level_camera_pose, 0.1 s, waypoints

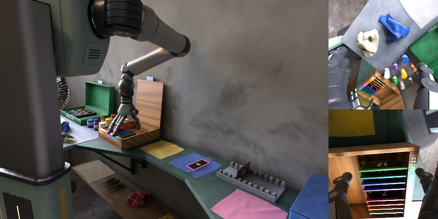R -184 372 1038, 0 100 1, -71 1 -70, 123, tips 0 -71 145, 23 98 133, 0 70 146, -23 97 134. L -602 151 1178, 0 100 -1, 8 1 100, 126, tips 0 76 145, 23 -74 147, 0 -74 147, -23 -74 147. Base. Camera 454, 1 24 97, 100 -2 0
R454593510500600501429501430123t500500500i500500500m500500500r500500500 L350538544500600499508501600126t500500500i500500500m500500500r500500500 B500500500

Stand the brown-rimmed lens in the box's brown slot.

R454591510501600500429500429123i500505497r500504497 L350538544499600499508501600126 B500499500
